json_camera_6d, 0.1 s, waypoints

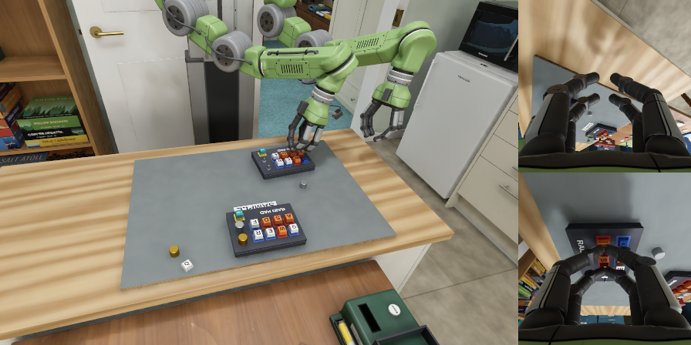R 113 -77 869, -34 79 50, 34 61 -72, 0, tips 18 -8 146, 18 8 146, -18 5 145, -18 -5 145. L 335 -111 855, -22 85 47, 69 48 -54, 14, tips 18 15 147, 18 -15 147, -18 -15 147, -18 15 147. Base. Camera 546, 4 -78 -63
{"right": {"position": [0.113, -0.077, 0.869], "rotation": [0.875, 0.076, 0.478, 0.340, 0.606, -0.719], "gripper": 0.000, "thumb": [0.018, -0.008, 0.146], "index": [0.018, 0.008, 0.146], "middle": [-0.018, 0.005, 0.145], "ring": [-0.018, -0.005, 0.145]}, "left": {"position": [0.335, -0.111, 0.855], "rotation": [0.686, -0.213, 0.695, 0.695, 0.476, -0.539], "gripper": 0.014, "thumb": [0.018, 0.015, 0.147], "index": [0.018, -0.015, 0.147], "middle": [-0.018, -0.015, 0.147], "ring": [-0.018, 0.015, 0.147]}, "base": [0.000, 0.000, 0.000]}

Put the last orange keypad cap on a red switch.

{"right": {"position": [0.112, -0.076, 0.869], "rotation": [0.881, 0.070, 0.468, 0.336, 0.604, -0.723], "gripper": 0.000, "thumb": [0.018, -0.010, 0.145], "index": [0.018, 0.009, 0.144], "middle": [-0.018, 0.009, 0.145], "ring": [-0.018, -0.009, 0.145]}, "left": {"position": [0.336, -0.110, 0.856], "rotation": [0.686, -0.214, 0.695, 0.695, 0.476, -0.539], "gripper": 0.015, "thumb": [0.018, 0.016, 0.146], "index": [0.018, -0.016, 0.147], "middle": [-0.018, -0.015, 0.147], "ring": [-0.018, 0.015, 0.147]}, "base": [0.000, 0.000, 0.000]}
